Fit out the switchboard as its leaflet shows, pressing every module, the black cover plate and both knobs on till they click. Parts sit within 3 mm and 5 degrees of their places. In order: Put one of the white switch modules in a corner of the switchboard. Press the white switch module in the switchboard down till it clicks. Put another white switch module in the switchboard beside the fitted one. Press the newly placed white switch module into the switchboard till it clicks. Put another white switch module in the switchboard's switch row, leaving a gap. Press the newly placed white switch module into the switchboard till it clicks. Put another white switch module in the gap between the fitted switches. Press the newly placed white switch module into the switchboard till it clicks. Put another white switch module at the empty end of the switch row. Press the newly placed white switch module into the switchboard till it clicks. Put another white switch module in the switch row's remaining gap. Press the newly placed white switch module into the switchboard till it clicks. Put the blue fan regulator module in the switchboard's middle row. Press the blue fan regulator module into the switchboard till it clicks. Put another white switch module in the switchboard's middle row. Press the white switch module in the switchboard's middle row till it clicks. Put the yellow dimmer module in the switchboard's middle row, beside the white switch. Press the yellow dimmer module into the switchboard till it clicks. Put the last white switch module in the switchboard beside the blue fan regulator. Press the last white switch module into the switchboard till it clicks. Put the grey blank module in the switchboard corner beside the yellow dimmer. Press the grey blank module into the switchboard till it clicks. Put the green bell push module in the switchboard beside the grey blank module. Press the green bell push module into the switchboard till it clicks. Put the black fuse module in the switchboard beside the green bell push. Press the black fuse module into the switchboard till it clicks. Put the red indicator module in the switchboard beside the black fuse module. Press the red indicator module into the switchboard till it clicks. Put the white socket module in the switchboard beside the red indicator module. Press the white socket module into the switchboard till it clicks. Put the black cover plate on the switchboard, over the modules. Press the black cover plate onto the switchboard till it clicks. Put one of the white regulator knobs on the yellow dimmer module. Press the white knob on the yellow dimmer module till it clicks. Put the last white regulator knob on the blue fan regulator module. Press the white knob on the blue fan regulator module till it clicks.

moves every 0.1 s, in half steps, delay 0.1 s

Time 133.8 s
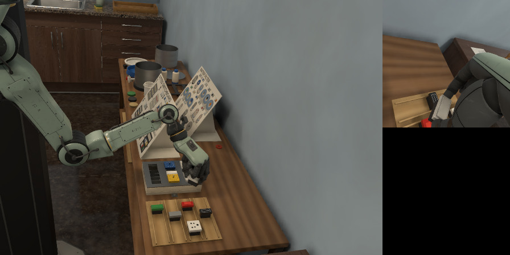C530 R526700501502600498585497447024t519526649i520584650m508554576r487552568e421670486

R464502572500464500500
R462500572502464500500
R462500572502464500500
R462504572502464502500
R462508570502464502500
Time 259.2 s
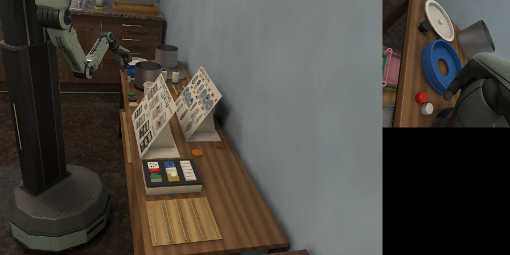C530 R417714799533594489535499594021t519528649i520584650m508552590r487549580e374681693

R540556520
R528540503
R515520498
hold
R503500499
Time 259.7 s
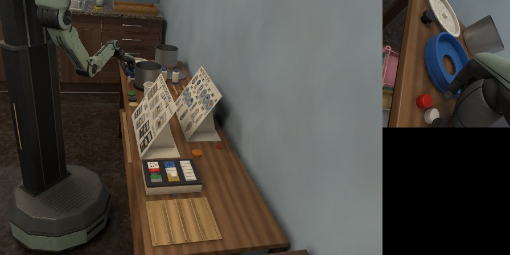C530 R424724803533594490533498594021t519528649i520584650m508552590r487549580e378679696

hold
R504504498
R506514494
R508522491
R509526494
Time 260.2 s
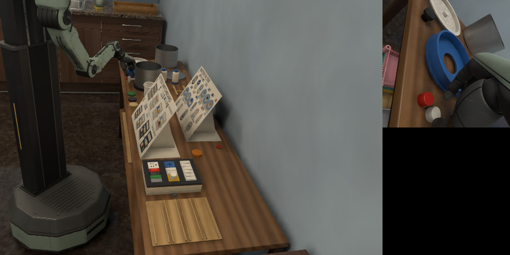C530 R425727802533594491533497594021t519528649i520584650m508552590r487549580e378679695

R508524498
R505518499
R503512499
hold
R501502498
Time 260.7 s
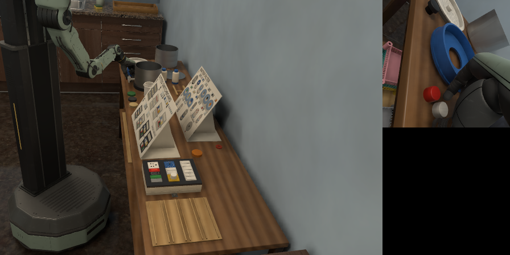C530 R427732802533594491533497594021t519528649i520584650m508552590r487549580e378680694

hold
Rt501500500
R500502500t501503500i500498500
Rt500505500i500496500
Ri500496500
Rt500505500i500495500
Rt501505500i500495500
hold
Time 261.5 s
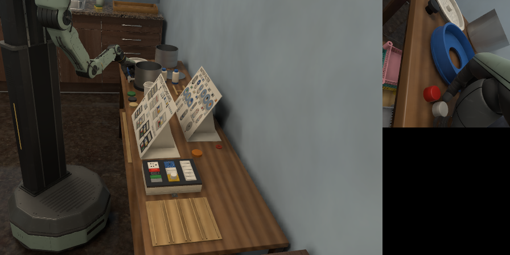C530 R427732801533594491533498594015t518532649i520579650m508552589r487549580e379680694

Rt501505500i500495500
Rt501505500i501495500
Rt502505499i501495499m500500499r500500499
Rt502512496i502489496m500500497r500500496
Rt503519494i503482494m500500496
Rt503519494m500500496r500500496
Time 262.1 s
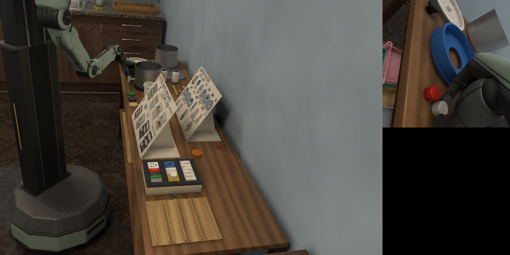C530 R427732801533594491533498594010t519535649i521574650m508552588r487549578e379680694

R497490501t503519494m500500496r500500497
R496462500m500500496r500500497
R488434497t502514497i502486496m500500496r500500497
R470418488i502485495m500500496r500501497
R458420472500504500500t502516496i502483494m500500496r500501497
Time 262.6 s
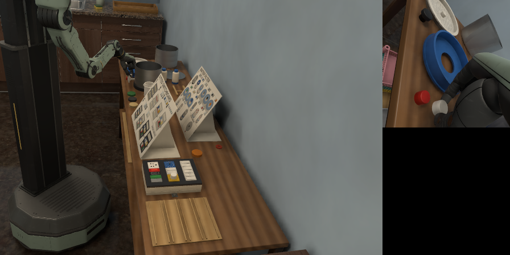C530 R424722801533594491533497594009t519536648i521575650m508553581r487549573e378680694

R461430448500508500500t502518495i502481494m500500496r500501497
R469446427497510501500i503482494r500501497
R486460412497512501500m500501498
R500470404497516501500m500501498r500501498
R509480400497516501500
